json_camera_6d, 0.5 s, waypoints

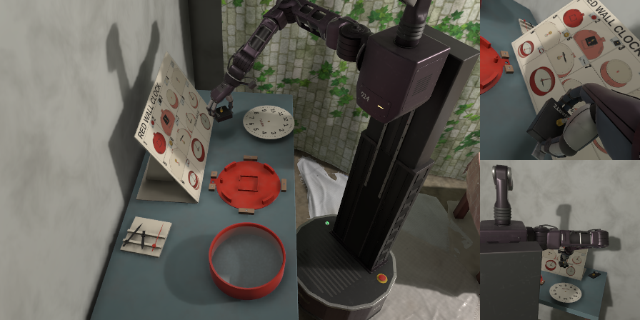R -67 -175 1508, -1 70 72, -87 35 -34, 54, tips 13 6 105, 20 73 105, 5 73 105, -9 36 48, -18 35 43. Base. Camera 1092, 1 -70 -72
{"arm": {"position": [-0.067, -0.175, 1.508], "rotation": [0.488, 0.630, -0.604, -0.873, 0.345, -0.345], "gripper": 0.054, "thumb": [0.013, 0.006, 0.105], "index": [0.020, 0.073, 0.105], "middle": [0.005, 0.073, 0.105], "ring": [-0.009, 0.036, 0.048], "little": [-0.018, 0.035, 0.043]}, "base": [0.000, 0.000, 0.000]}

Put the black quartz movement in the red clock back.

{"arm": {"position": [-0.068, -0.175, 1.508], "rotation": [0.488, 0.631, -0.604, -0.873, 0.345, -0.345], "gripper": 0.041, "thumb": [0.013, 0.017, 0.105], "index": [0.020, 0.067, 0.105], "middle": [0.005, 0.067, 0.104], "ring": [-0.009, 0.037, 0.047], "little": [-0.018, 0.035, 0.043]}, "base": [-0.001, 0.000, 0.272]}
